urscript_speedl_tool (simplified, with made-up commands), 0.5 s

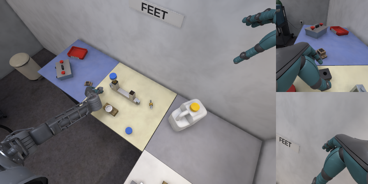R 287 259 296, -29 84 45, 31 -36 88, 96, tips 15 -12 123, 21 106 124, 4 106 125, -13 107 122. L -284 833 456, 24 78 57, 92 0 -39, 35, tips 15 -12 125, 15 -80 126, 6 -44 75, -10 -40 66. Camera 1674, 0 89 47, 100 0 0

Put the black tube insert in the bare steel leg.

right: speedl(in_tool([0.000, 0.000, 0.000, 0.00, 0.00, 0.00]), a=5)
right: rq_move(0)
right: set_thumb([0.000, 0.000, 0.000])
right: set_index([0.000, 0.000, 0.000])
right: set_middle([0.000, 0.000, 0.000])
right: set_ring([0.000, 0.000, 0.000])
left: speedl(in_tool([-0.009, -0.002, 0.030, 0.00, 0.00, 0.00]), a=5)
left: rq_move(189)
left: set_thumb([0.000, -0.010, 0.000])
left: set_index([0.000, 0.020, 0.000])
left: set_middle([0.000, 0.000, 0.000])
left: set_ring([0.000, 0.000, 0.000])
